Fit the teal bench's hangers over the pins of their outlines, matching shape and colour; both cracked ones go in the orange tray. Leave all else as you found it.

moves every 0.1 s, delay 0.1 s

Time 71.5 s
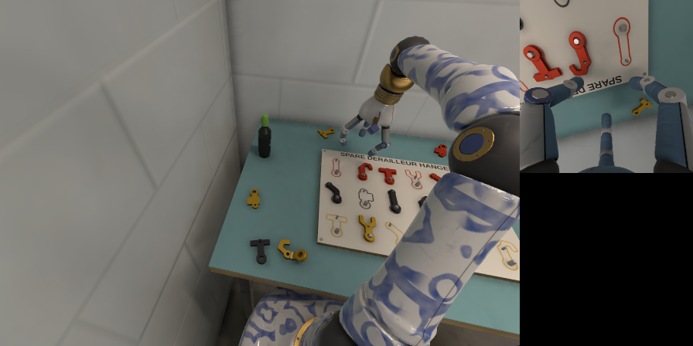C548 R573612386491599507450490586075t500454647i539523647m461523647e570546299

R467502556499540506500
R469506552499537506500
R473509546499533506500
R481512533500524504500
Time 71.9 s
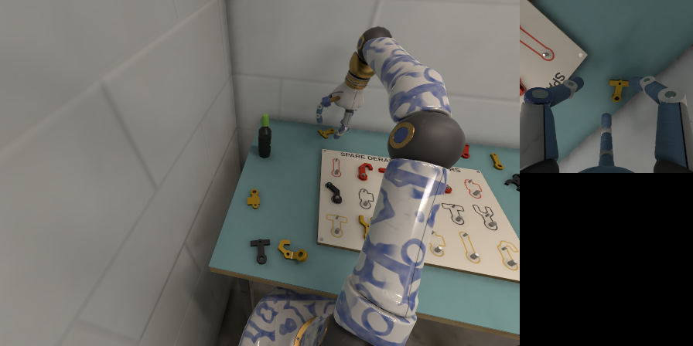C548 R559613408488599510502490599075t500454647i539523647m461523647e563559319

R490513519500514503500
R497509508501506501500
hold
R500501500
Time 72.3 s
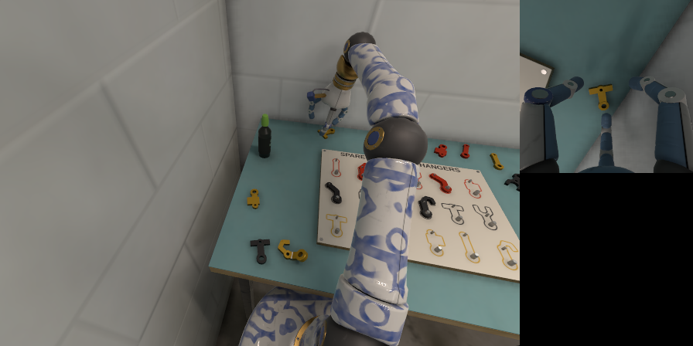C548 R555618416487598512521491597075t500454647i539523647m461523647e559567328

hold
hold
hold
R501504500
R502509500
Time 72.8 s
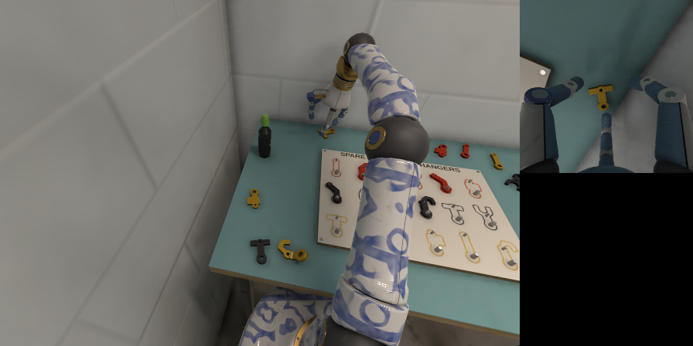C548 R555618416487598513521490597075t500454647i539523647m461523647e559566328

R502513500
R501513500
R500510500
R500507500
